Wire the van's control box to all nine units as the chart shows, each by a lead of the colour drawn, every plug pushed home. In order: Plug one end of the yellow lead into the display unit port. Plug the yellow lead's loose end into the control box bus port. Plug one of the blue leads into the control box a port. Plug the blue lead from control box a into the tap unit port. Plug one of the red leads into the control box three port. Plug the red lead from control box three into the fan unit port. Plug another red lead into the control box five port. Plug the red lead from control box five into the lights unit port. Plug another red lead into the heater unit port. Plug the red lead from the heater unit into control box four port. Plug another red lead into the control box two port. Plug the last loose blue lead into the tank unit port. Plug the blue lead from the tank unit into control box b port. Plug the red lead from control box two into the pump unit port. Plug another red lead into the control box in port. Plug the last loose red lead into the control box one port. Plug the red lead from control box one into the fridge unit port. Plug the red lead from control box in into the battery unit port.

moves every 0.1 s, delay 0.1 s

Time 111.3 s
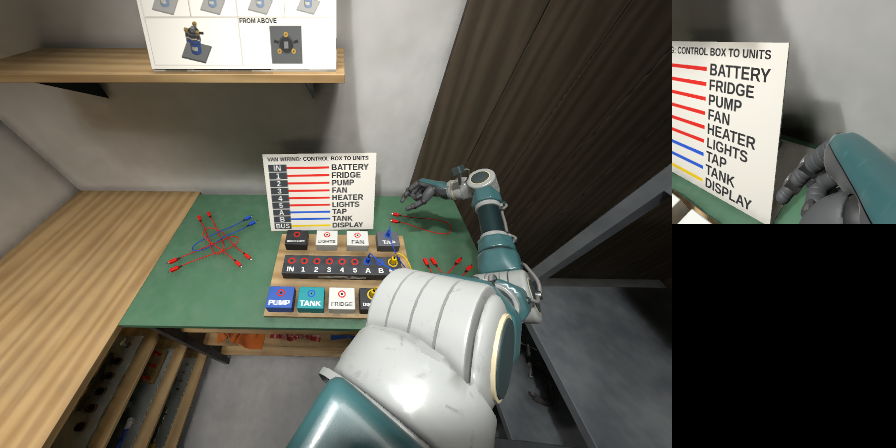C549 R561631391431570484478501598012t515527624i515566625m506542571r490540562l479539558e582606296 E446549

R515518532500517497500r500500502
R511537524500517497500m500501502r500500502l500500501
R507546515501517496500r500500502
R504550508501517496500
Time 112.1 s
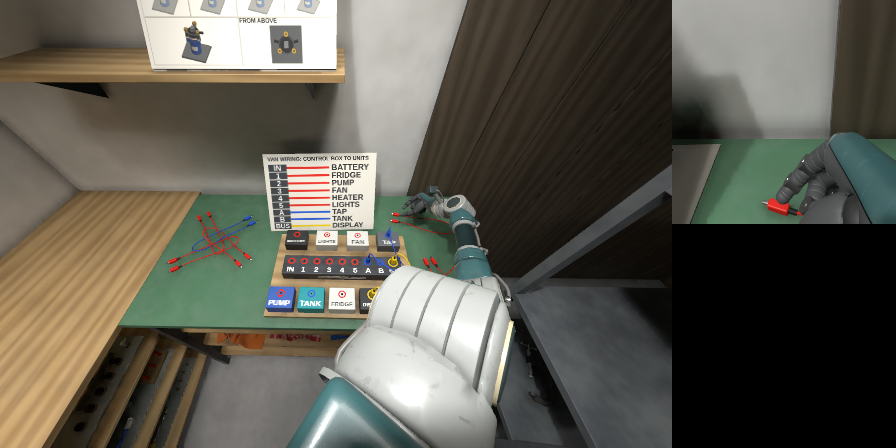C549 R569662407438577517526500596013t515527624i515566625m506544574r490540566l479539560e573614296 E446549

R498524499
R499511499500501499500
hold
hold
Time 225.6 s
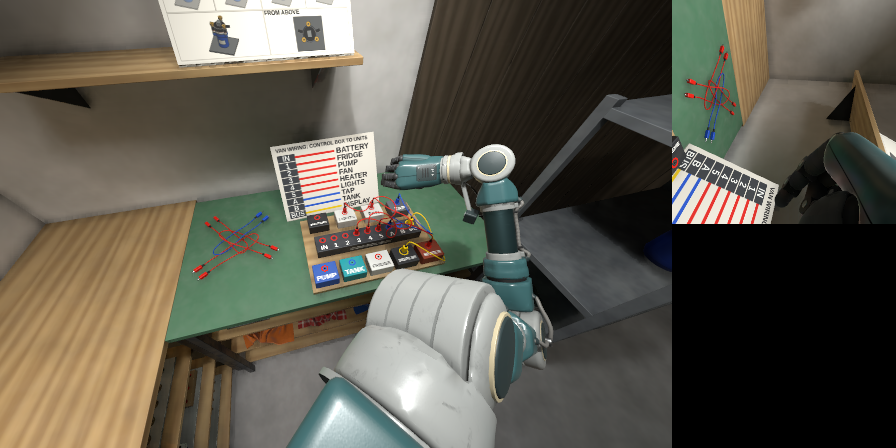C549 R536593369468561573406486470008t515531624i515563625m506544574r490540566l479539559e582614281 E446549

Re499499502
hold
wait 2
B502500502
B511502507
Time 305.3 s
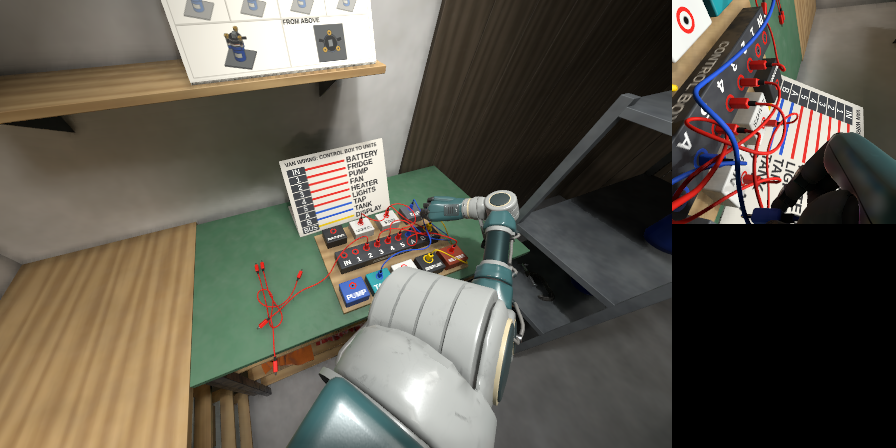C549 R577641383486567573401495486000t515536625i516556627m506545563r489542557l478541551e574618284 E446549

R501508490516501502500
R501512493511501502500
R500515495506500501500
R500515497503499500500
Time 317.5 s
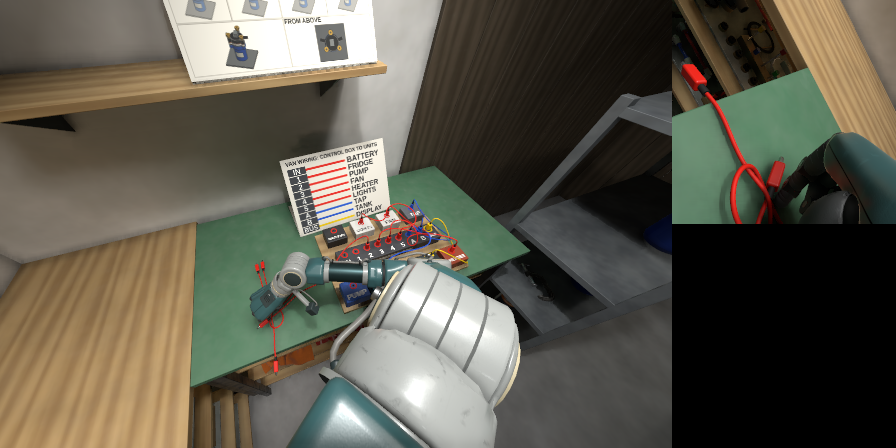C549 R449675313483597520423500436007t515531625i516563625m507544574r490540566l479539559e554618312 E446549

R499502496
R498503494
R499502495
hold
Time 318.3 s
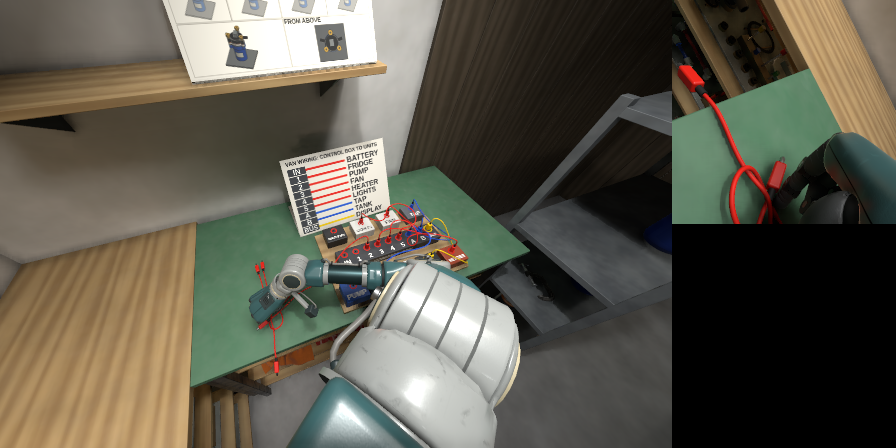C549 R449676312483597520423500436008t514530625i516562625m507544574r490540566l479539559e553619312 E446549

R500497497t501502499
R502497496
R504499495t501501499
R503500496t501500500i500499499
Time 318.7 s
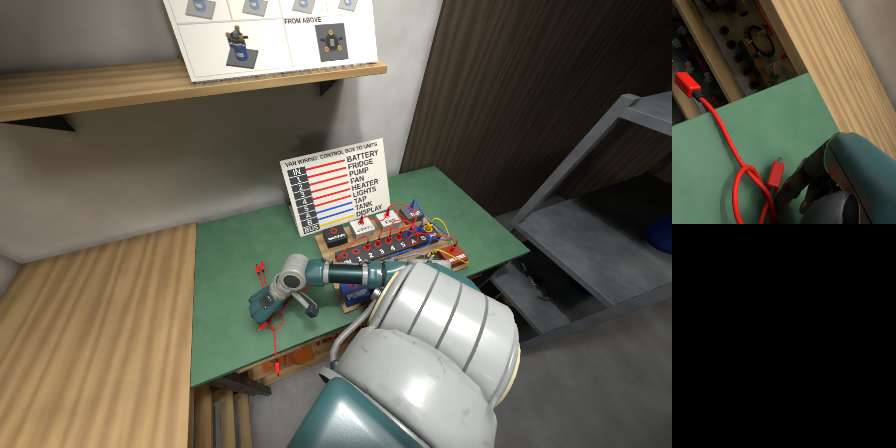C549 R449675311483597519424500435007t515532624i515563626m507544574r490540566l479539559e554618312 E446549

R501499498t500499500
Rt500499501
hold
hold
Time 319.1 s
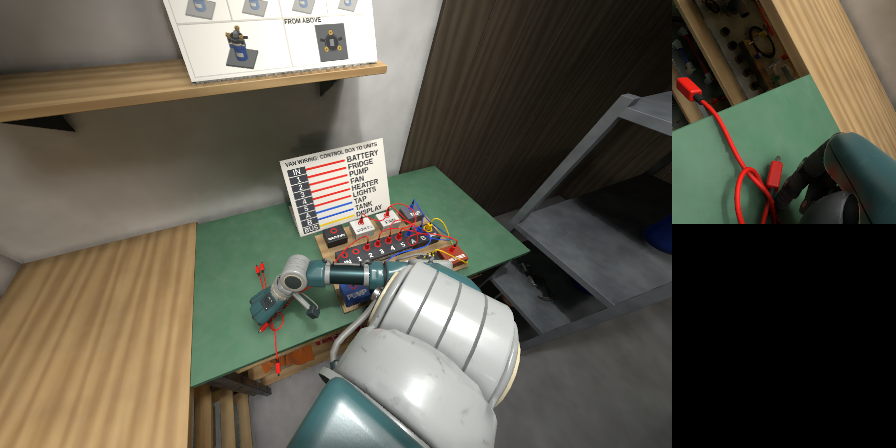C549 R450675310483597519424500435007t515531624i515562625m507544574r490540566l479539559e554618312 E446549

hold
R500499499501500500500t500504500i500498501
R500499500t500506500i501496501
Rt500506500i501495500
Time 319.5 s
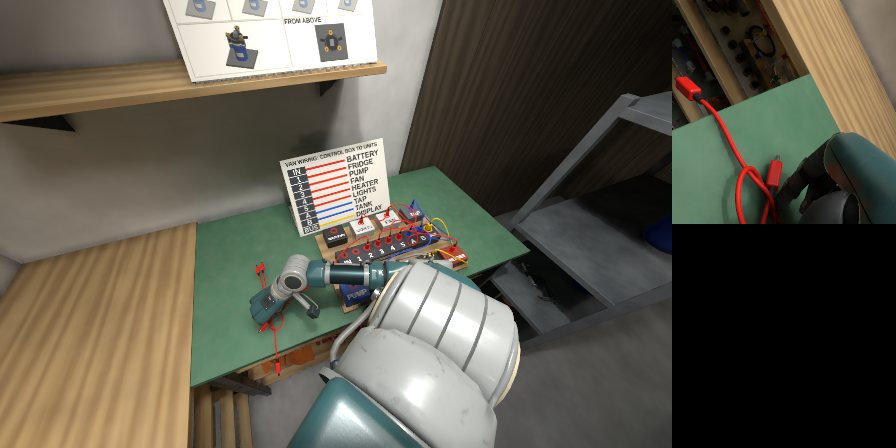C549 R450675311483597520424500435005t515533625i515561626m507544574r490540566l479539559e554618312 E446549

Rt500506500i501493500
Rt500506500i501493500
R500499499t500506499i501493499
R499496499500502500500t500508499i501491498
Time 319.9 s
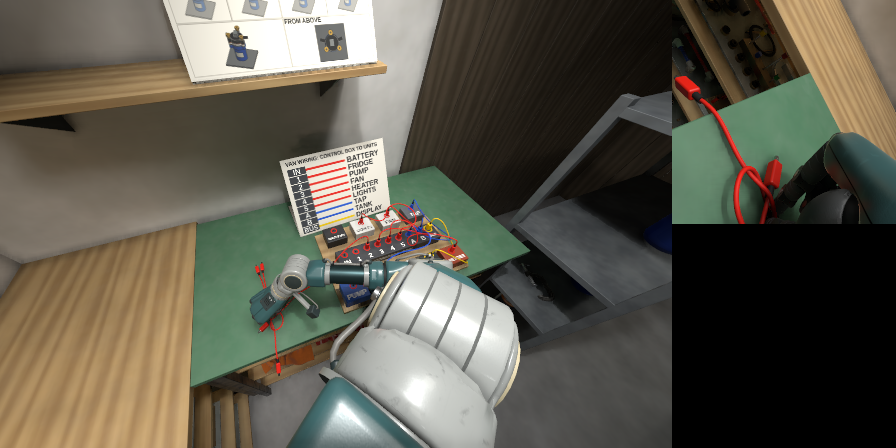C549 R450675311483597520424500435000t515538625i516555627m507544574r490540566l479539559e554618312 E446549

R497492500500504500500t500508499
R494489499500505500500t501508498i501493498
R493487499501505500500t501513495i502486495m500500497r500501498l500500498
R495490498t502517493i503480493r500500497
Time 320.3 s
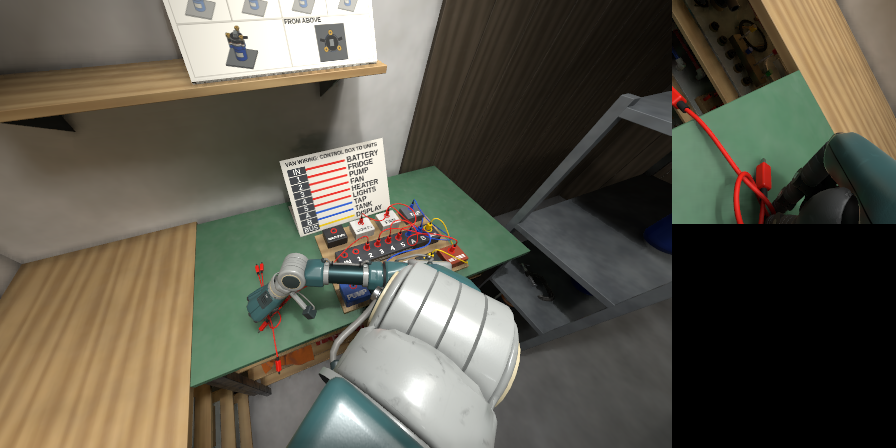C549 R448672311485597521420500440000t515540626i516554626m507544574r490540566l479539559e554619311 E446549

Rm500500497l501500497
Rm500500497r500500497
Rm500500497r500500497l501501498
Rm500500497l500500498
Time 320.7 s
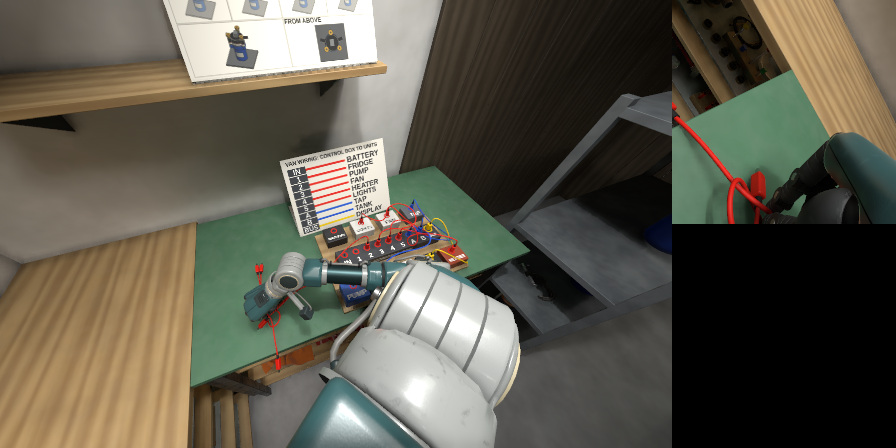C549 R447670311485597521419500441000t518540625i521551626m507544569r490540562l479539556e553619311 E446549

Rm500500497r500500497l500500498
Rm500500497l500500498
R500500498m500500497r500501497l500501498
Rm500500497l500501498
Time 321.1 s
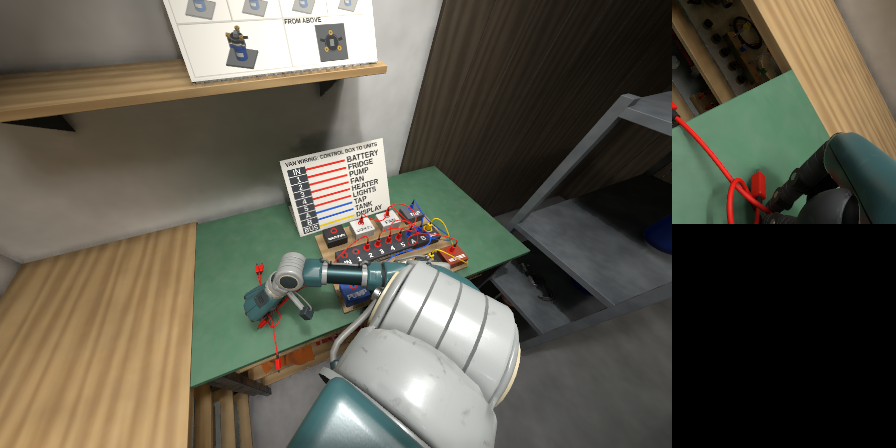C549 R447670311485597521419500441000t518540625i521551626m507544566r490540559l479540554e553619311 E446549

Rm500501498r500501498
Rr500501498l500501499
Rm500501499l500501499
R497498497500501500500r500501499
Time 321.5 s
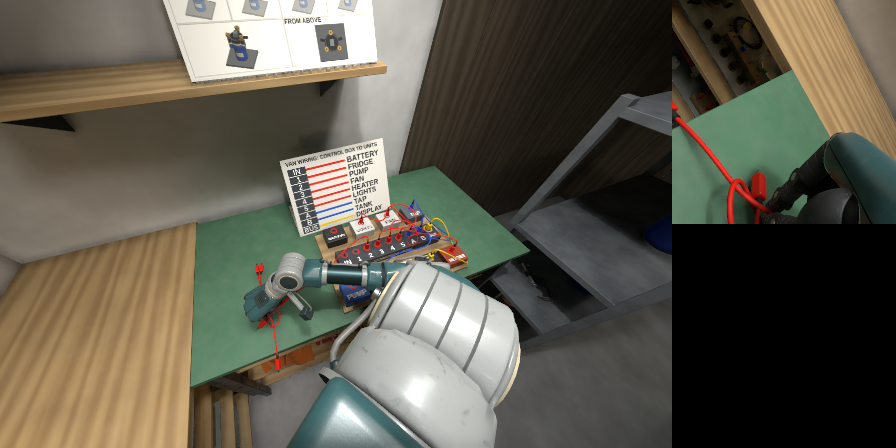C549 R447670311485597521419500441000t518540625i521551626m507545563r490541557l478541552e553619311 E446549

R491494495499502500500r500502499
R484492491499502501500
R477494487500502501500
R472498484501502500500
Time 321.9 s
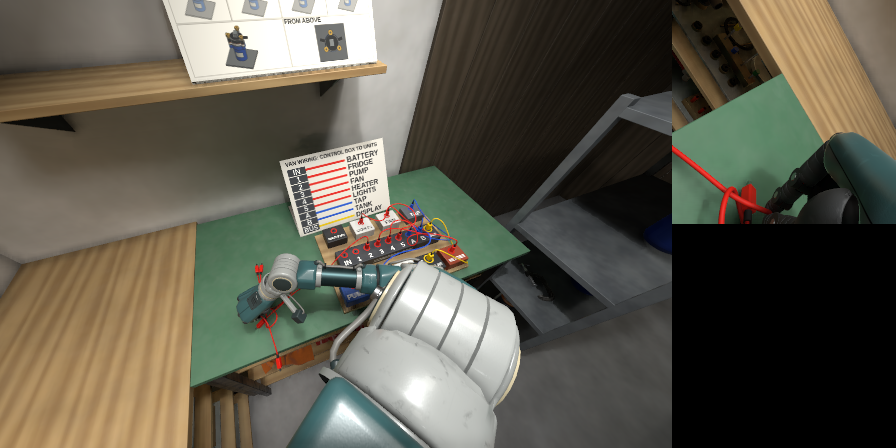C549 R442668308485597521418499443000t518540625i521551626m507545563r490543556l478541551e550621310 E446549

R470501482501502500500
R470504482500502500500e471515484
R472506482500503500500
R474507483
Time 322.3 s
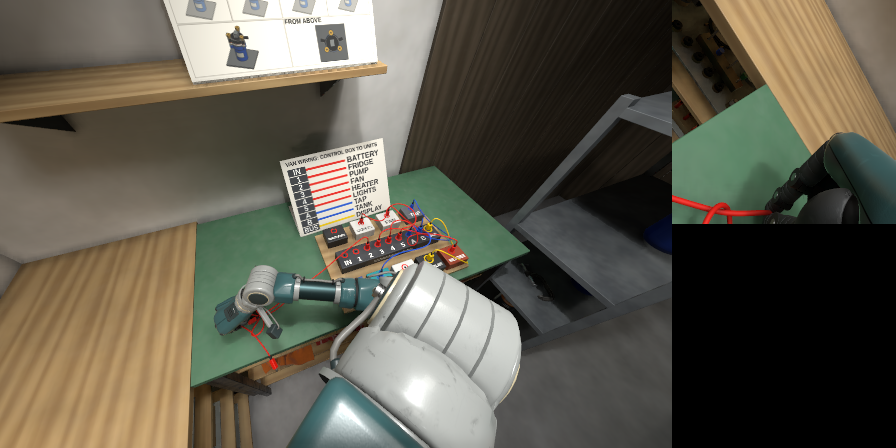C549 R429669301486597521416500446000t518540625i521551626m507545563r490543556l478541551e537628305 E446549

R477507485
R484505489
hold
R499500498
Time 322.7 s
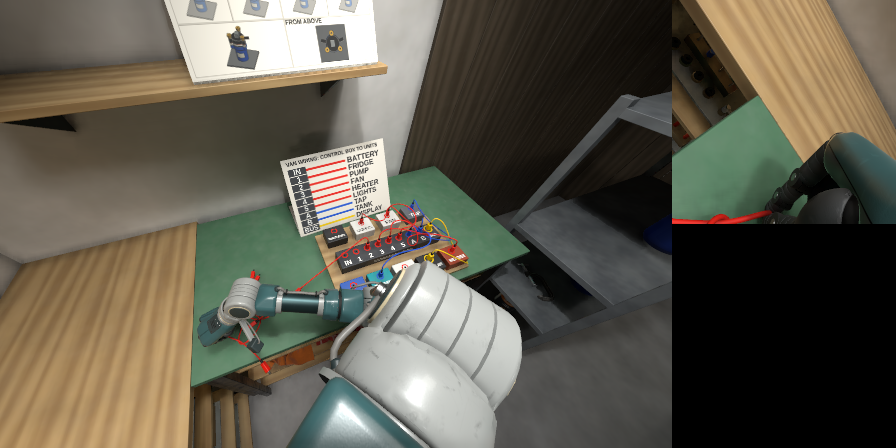C549 R421672296486597522415500447000t518540625i521551626m507545563r490543556l478541551e528632300 E446549

hold
hold
hold
hold
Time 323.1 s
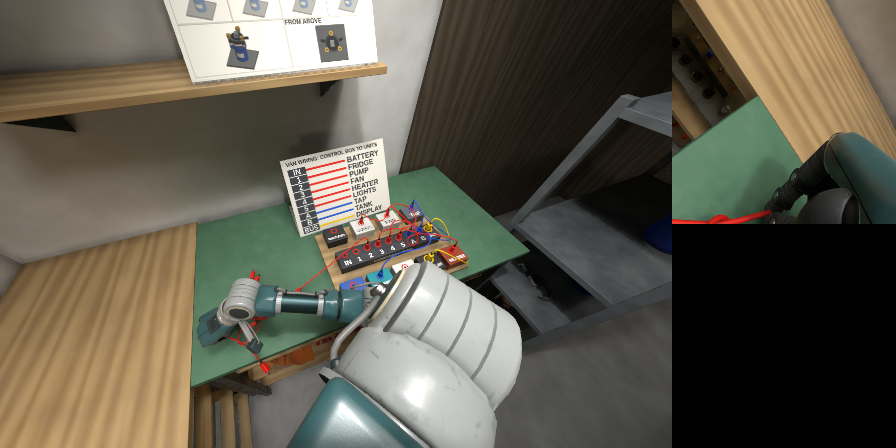C549 R421672296486597522415500447000t518540625i521551626m507545563r490543556l478541551e528632300 E446549

hold
hold
R496505499
R493509499
R492508498
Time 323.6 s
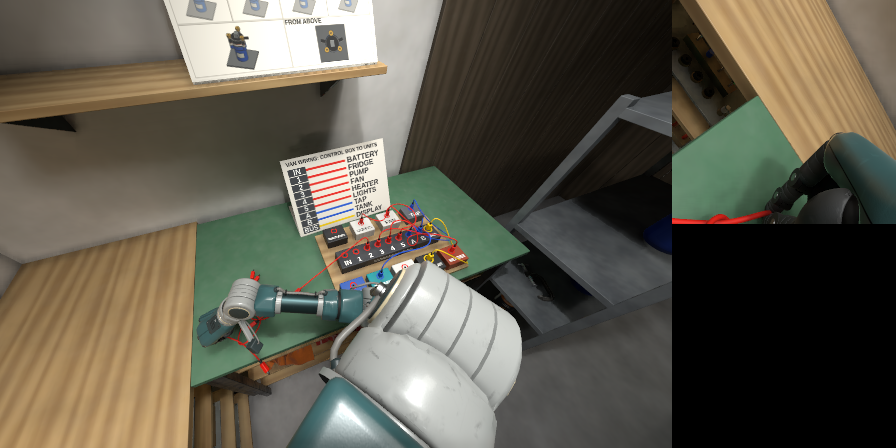C549 R420673296486597522415500447000t518540625i521551626m507545563r490543556l478541551e527632300 E446549

R494505499
R497502499
hold
hold
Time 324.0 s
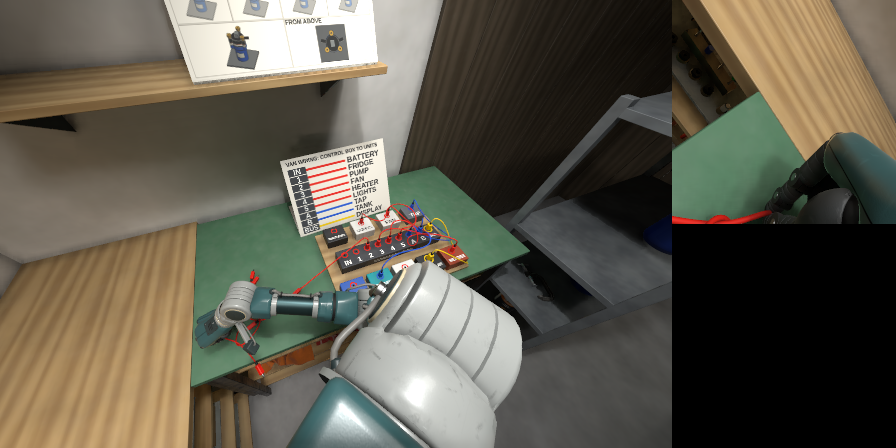C549 R418676296486597522415500447000t518540625i521551626m507545563r490543556l478541551e525632299 E446549

hold
R500499499r499500500
Rt498510496i498490496m500499503r499499502l500500501
R500499499t497497498i496503499m500498507r500498506l500499503
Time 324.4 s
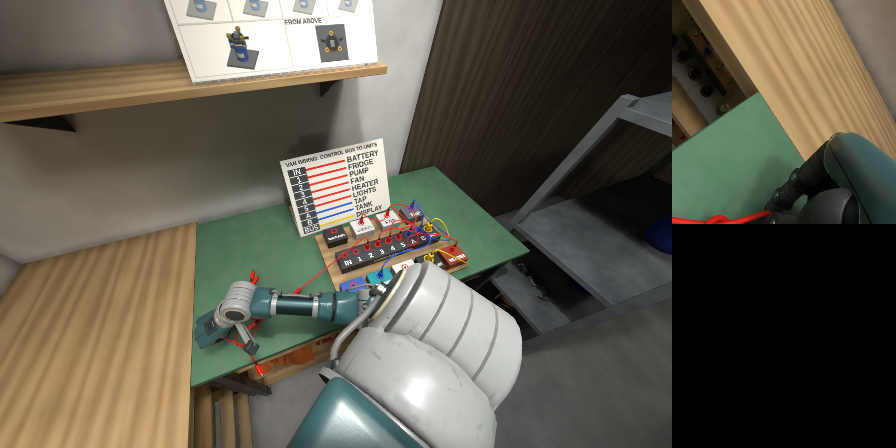C549 R418675296486597522415500447000t518540625i521551626m507545563r490543556l478541551e525632299 E446549

R500498499500501500500t497488499i495514500m500499507l501498507
R500491499499503499500t499487499i496516499m500500506r500499508
R501485499497505498500t500488500i497514499m500500506r500499505
R501484501495509497500t500496500i499506500m500499503r500499503l500500502
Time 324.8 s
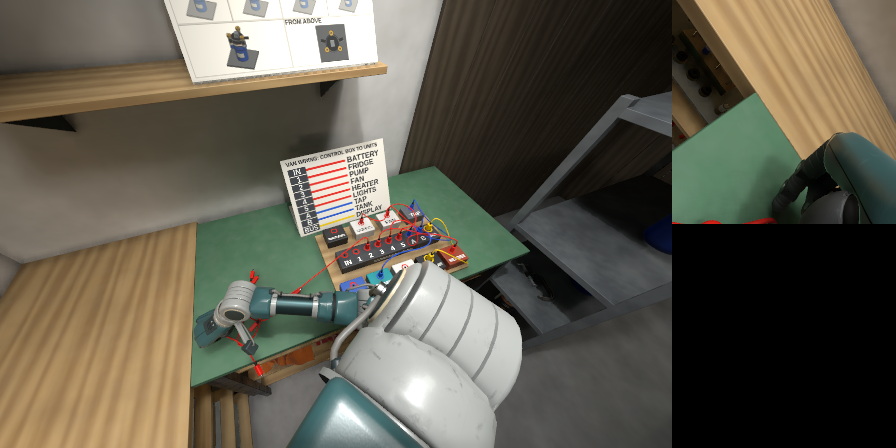C549 R418674296487597521414500448007t515530624i516562625m507544570r490541562l479539557e524632299 E446549

R502488502492513496500i500501500m499500502r500500501
R504491502491515496500t500502500
R506493503491516497500i500499500
R508495504491516497500t500502500
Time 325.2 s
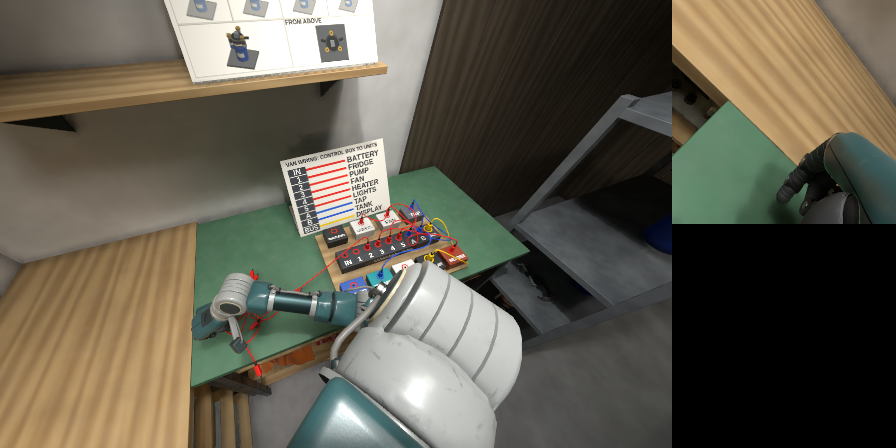C549 R419669297495599512407500464015t515526624i515567625m506543574r490540566l478539559e523633297 E446549

R509497505491515497500t500501500
R508497505491515498500
R508498505490515499500e506505487
R509498505490515500500
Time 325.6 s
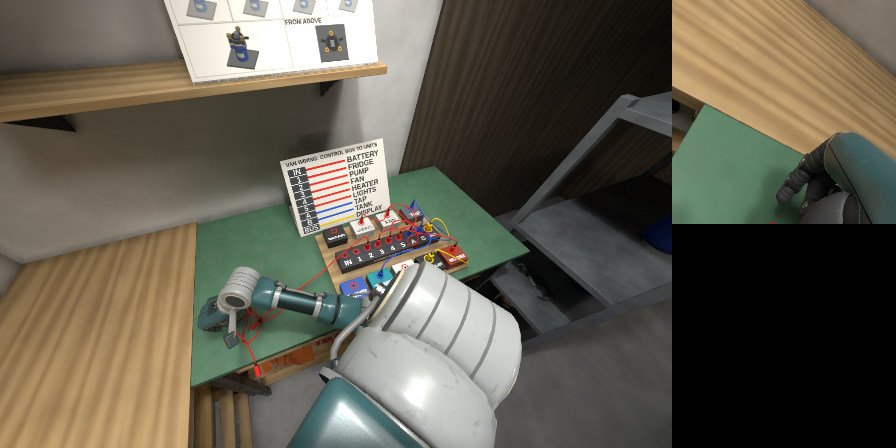C549 R423667299500600498401500487013t515527624i515567625m506543574r490540566l478539559e525634293 E446549

R509499504491515500500
R509499504491515500500
R510499505490515501500
R510499505490515502500
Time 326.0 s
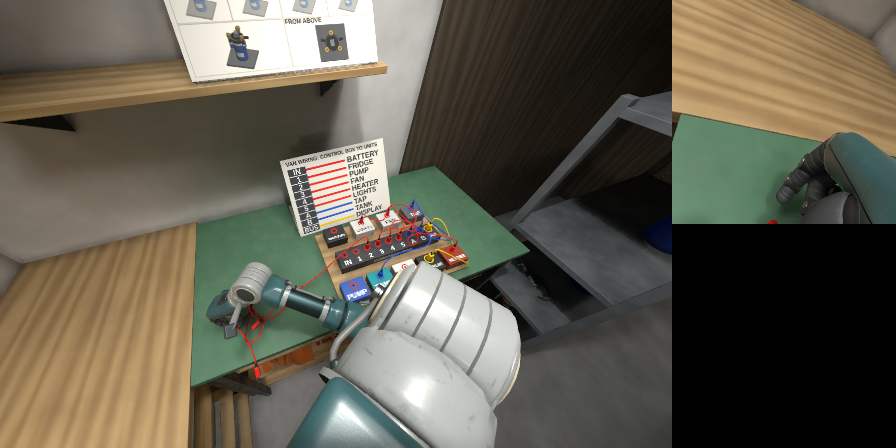C549 R427666301498599483401500510013t515527624i515567625m506543574r490540566l478539559e529636287 E446549

R510500505491515502500
R510500504491515502500
R510501504491516503500e514500489
R510501505491516504500e518498494
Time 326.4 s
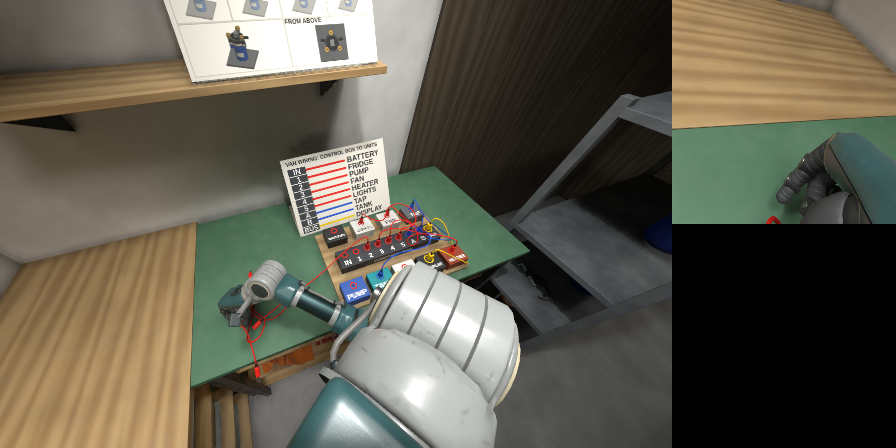C549 R431666303490595470405500533013t515527624i515567625m506543574r490540566l478539559e533637281 E446549

R511501505491515505500e517499490
R510502504492515505500e514500483
R510502503492515505500e516498485
R510503503492515506500e519496488
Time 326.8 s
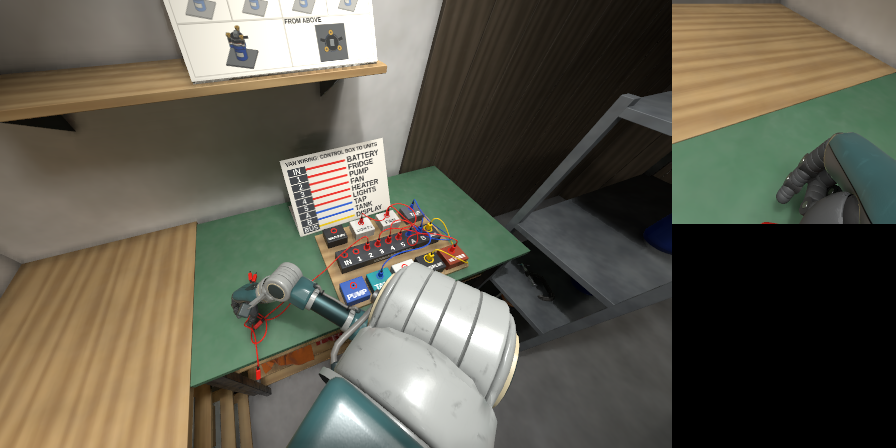C549 R434666306475589461416500554013t515527624i515567625m506543574r490540566l478539559e540637276 E446549

R511504504493515506500e517497485
R511505504493515507500e517497483
R509507502494515507500e517495486
R507510502496511505500e515495493
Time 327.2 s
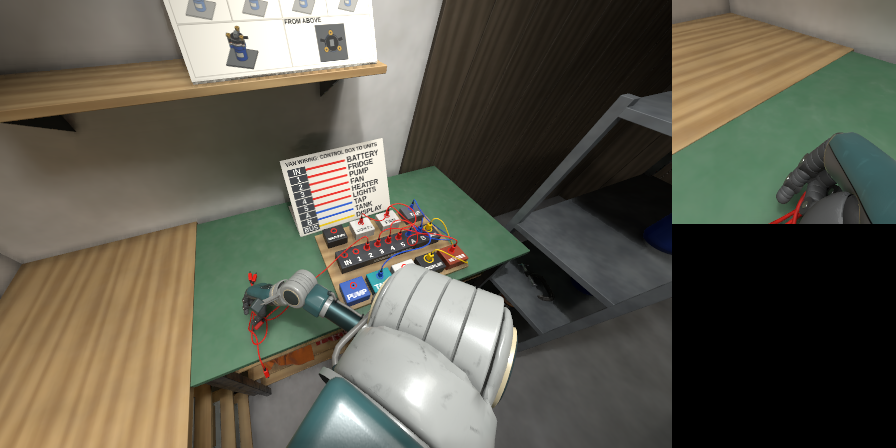C549 R438668308458581459430500572013t515527624i515567625m506543574r490540566l478539559e547635270 E446549

R505510501498506503500e510496499
R503507500
hold
hold
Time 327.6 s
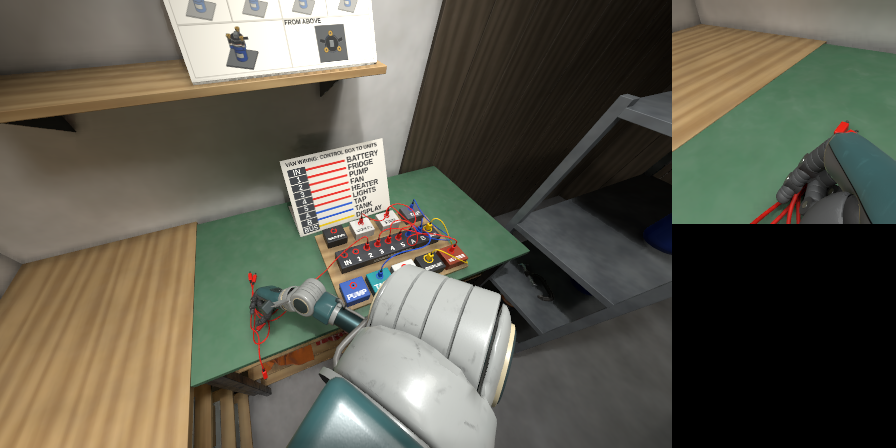C549 R440671309449577461439500579013t515527624i515567625m506543574r490540566l478539559e552634268 E446549

hold
hold
hold
R499499500
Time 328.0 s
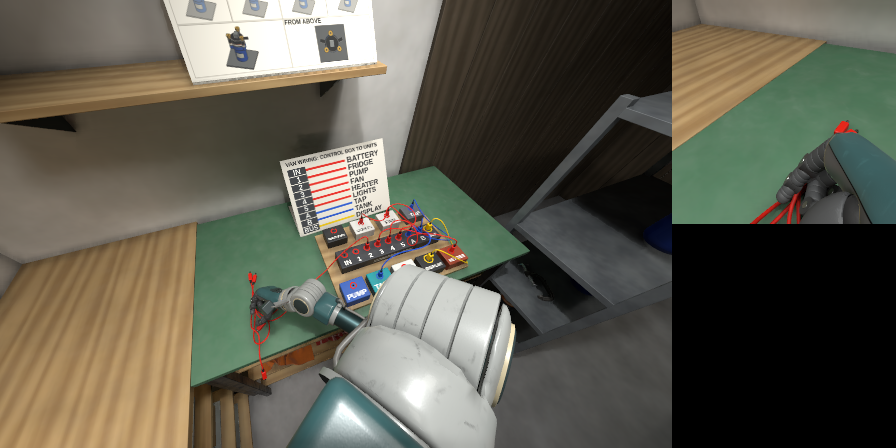C549 R440672309449577461439500579013t515527624i515567625m506543574r490540566l478539559e552634268 E446549

Ri499499500
Ri500499500
hold
hold
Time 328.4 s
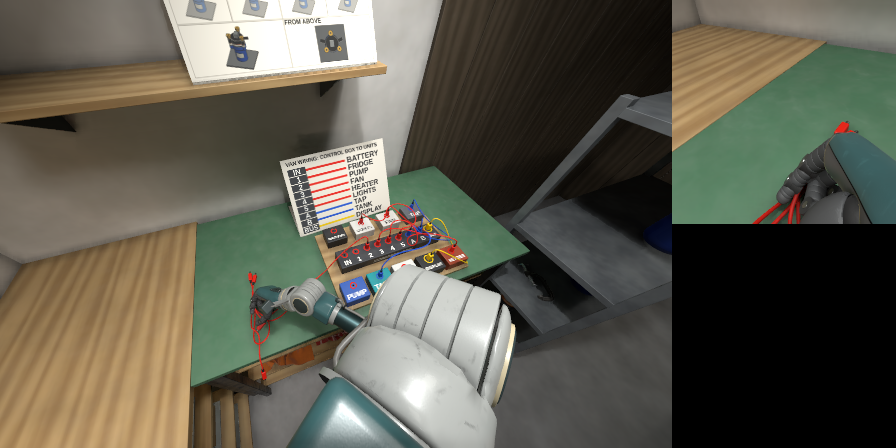C549 R440671309449577461439500579013t515527624i515567625m506543574r490540566l478539559e552634268 E446549

hold
R507500499500495500500
R514500499500489500500
R517499500500487500500
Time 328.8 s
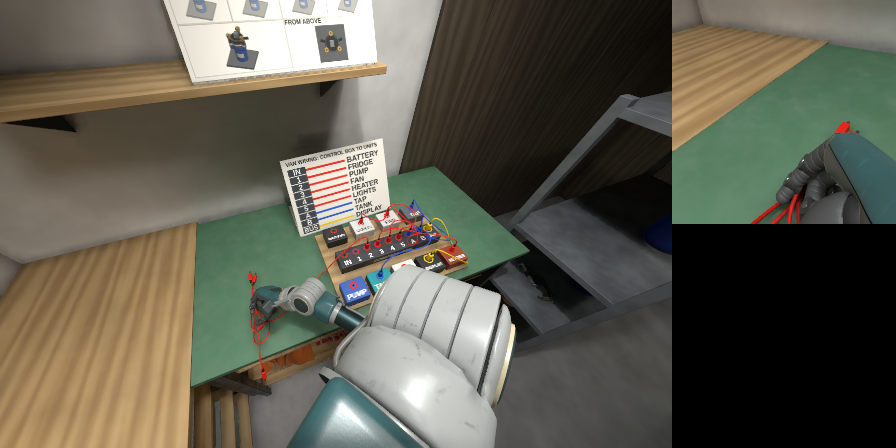C549 R441671309451577459437500577013t515527624i515567625m506543574r490540566l478539559e554633270 E446549

R516499500499488500500
R510499499499492500500
hold
hold
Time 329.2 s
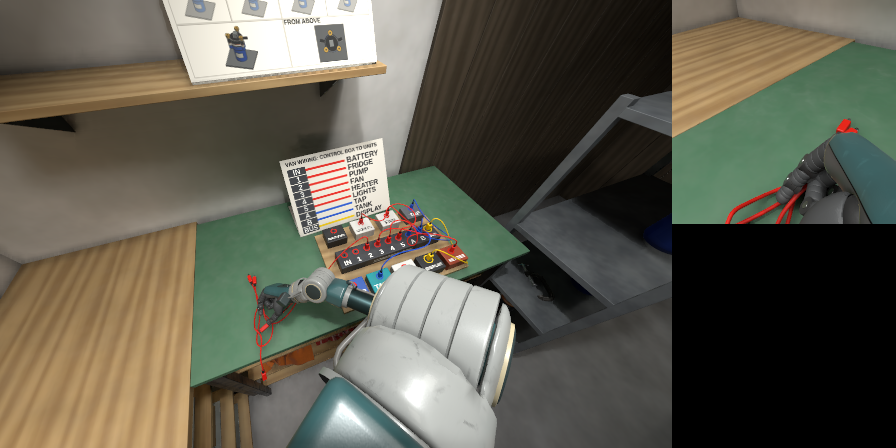C549 R448671309458577451425500566013t515527624i515567625m506543574r490540566l478539559e561628283 E446549

hold
hold
hold
R500501493504502497500t500502500i499498500
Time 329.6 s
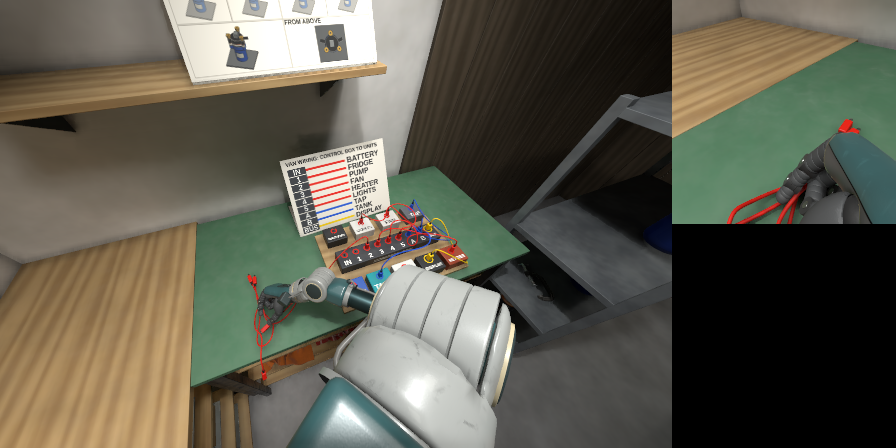C549 R448671309458576451424500566013t515527624i515567625m506543574r490540566l478539559e562628283 E446549

R500503487508505494500t500504499i500496499
R500505484509506493500t500501500i500499500
R500508486508506493500t501504499i501496499
R500510492t501508498i501492498m500500497r500500497l501500498
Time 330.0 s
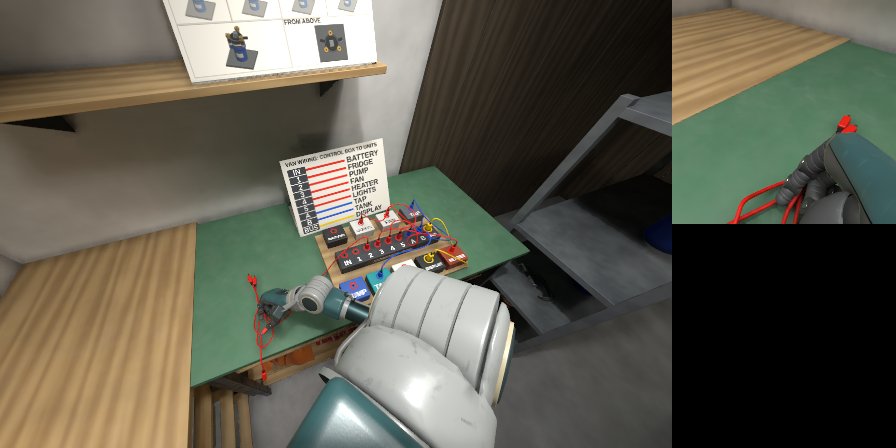C549 R448673305461583460428500570010t515530624i515565625m506543574r490540566l478539559e560630273 E446549

R500510497t501513496i501487496
R500507500t501508498i501492498m501500497r500500497l501500497
Rt499493502i499507502m500500502r500500502l500500502
R500503499t498491503i499509503r500500502l500500502
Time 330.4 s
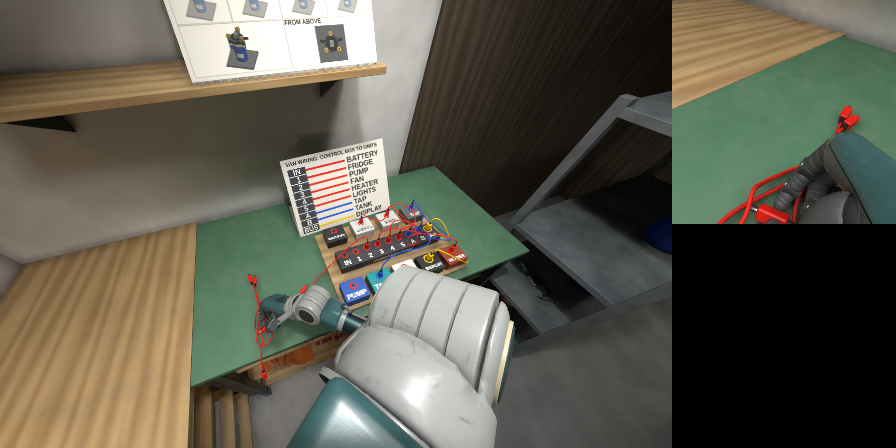C549 R448676303463586465430499572001t517535622i516558623m506543571r490540563l479540557e558631269 E446549

R500503499500500499500t497491502i498509502
Rt498494501i499503500m500500502r500500501l500500501
Ri499502500r500500501
hold
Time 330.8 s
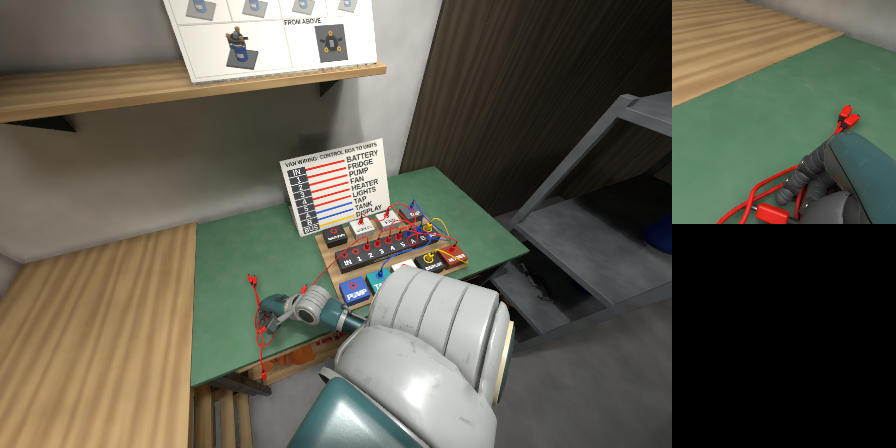C549 R448676303463586465430500572010t516530624i515565625m506543574r490540565l479539559e558631269 E446549

Rt499501501i500499501
R500501499t499504500i500495500
R500501499500501499500i500494500
R499501499t499506500i501492500
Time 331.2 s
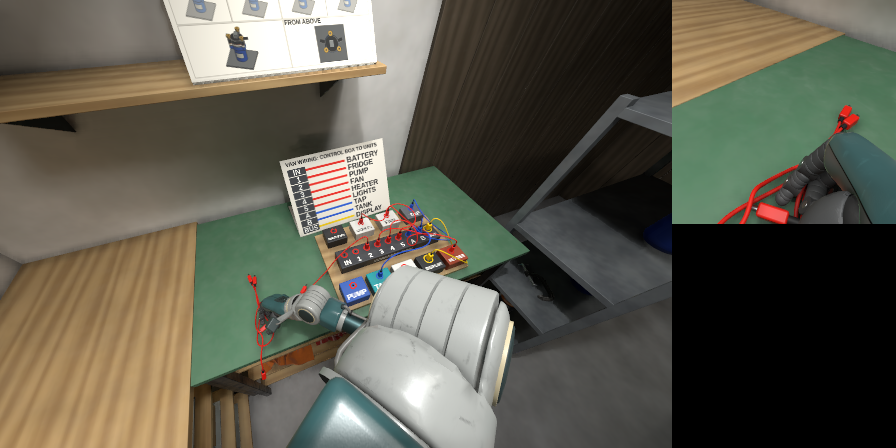C549 R448676304463586465430500572009t516530625i515565626m506543574r490540566l479539559e558631269 E446549

Rt499505500i501494500
Rt499505500i501493500
R500501499t499502499i500496499
Rt500513496i502485495m500500498r500500499l500500499
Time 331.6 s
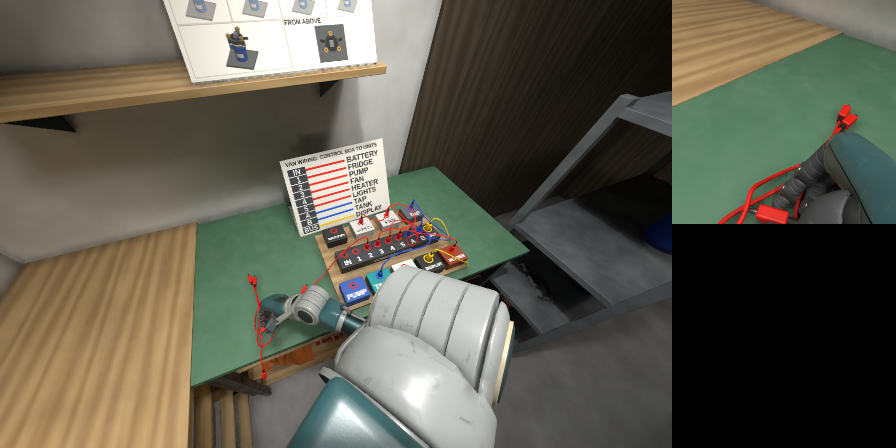C549 R448676303463586465431500572002t516534625i516558627m506543574r490540566l479539559e557632268 E446549

R500500499t502524491i505474489m500500497r500500497l500500497
R500495499t503531487i506469485m500500497l501500497
R499488499t502528489i505473487m500500497r500500497
R499481499t501519493i503481492m500500497r500500497l501501498
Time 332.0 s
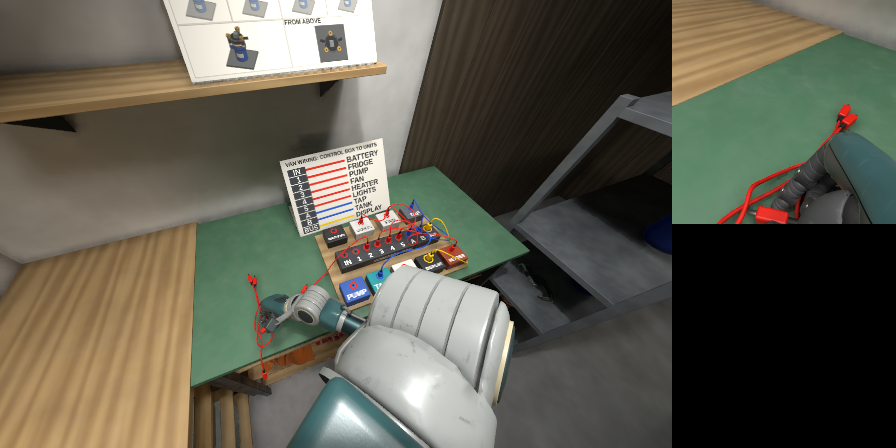C549 R448675303464586465431500572000t515535625i516556626m506543572r490540564l479539557e558631268 E446549

R500478499t501515495i502485494m500500497l501501498
R500485499m500500497r500500497l500500498
Rm500500497r500500497l500500498
Ri503484494m500500497l500500498
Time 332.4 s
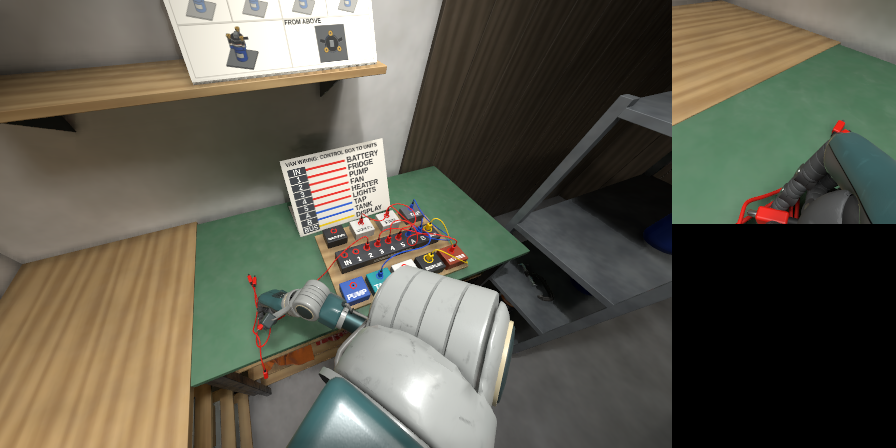C549 R448668303463586465431500572000t515535625i516556626m506543568r490540561l479540555e558631268 E446549

hold
Rm500500497r500501498l500501498
R500497499
R501486499502500498500
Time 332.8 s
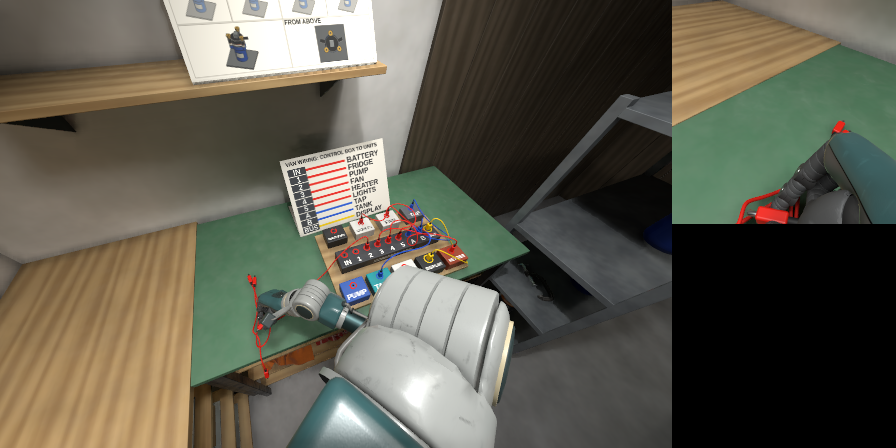C549 R448668303463586465431500572000t515535625i516556626m506544565r490540558l479540552e558631268 E446549

R503475500504500496500m500501499r499501499l500501499
R507469501508501492500
R512469504511503488500t502517494i503483493m500501499r500502499
R518475506513503487500t502520493i503480492
